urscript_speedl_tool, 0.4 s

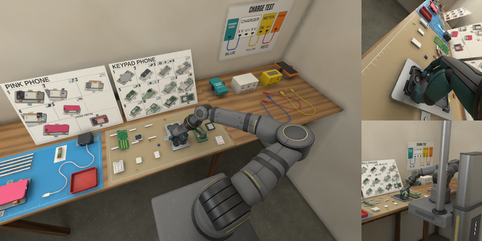R -9 680 415, 0 100 0, -100 0 -8, 11, tips 14 22 91, 14 56 92, 5 36 62. Base. Camera 693, 0 78 62, 100 0 0

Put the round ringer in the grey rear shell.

speedl(in_tool([-0.013, 0.001, -0.030, 0.00, 0.00, 0.00]), a=5)
rq_move(219)
set_thumb([0.000, 0.000, 0.000])
set_index([0.000, 0.000, 0.000])
set_middle([0.000, 0.000, 0.003])
set_base([0.000, 0.000, 0.000])
